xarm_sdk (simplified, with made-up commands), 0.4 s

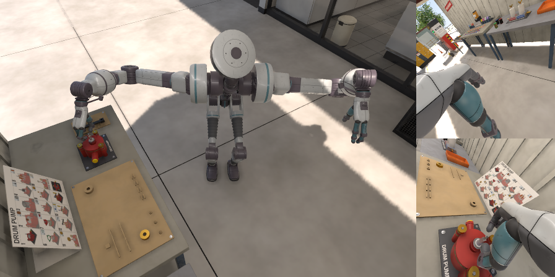R 408 -800 137, 3 -1 -100, 97 -22 3, 20, tips 24 30 133, 25 86 135, 9 56 87. L 508 569 259, 0 0 -100, -100 0 0, 119, tips 21 14 152, 30 -130 154, 6 -130 154. Base. Camera 1401 -153 1230, -66 1 -75, 2 100 0
right.set_servo_cartesian([408.0, -800.4, 137.3, 178.3, 0.0, 77.0])
right.set_gripper_position(143)
right.move_thumb(24.0, 30.1, 132.9)
right.move_index(25.3, 85.7, 135.3)
right.move_middle(8.7, 55.5, 87.2)
left.set_servo_cartesian([507.7, 568.6, 258.7, -180.0, 0.0, -90.0])
left.set_gripper_position(850)
left.move_thumb(21.4, 13.5, 151.9)
left.move_index(29.9, -129.6, 153.6)
left.move_middle(5.8, -130.1, 154.5)
base.move(0.0, 0.0, 0.0)

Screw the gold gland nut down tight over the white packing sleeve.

right.set_servo_cartesian([407.9, -800.4, 153.3, 178.4, 0.0, 77.1])
right.set_gripper_position(135)
right.move_thumb(24.1, 30.6, 132.6)
right.move_index(25.3, 85.8, 135.2)
right.move_middle(8.7, 54.0, 92.7)
left.set_servo_cartesian([507.8, 568.5, 258.9, -180.0, 0.0, -90.0])
base.move(-0.1, 0.1, 0.0)
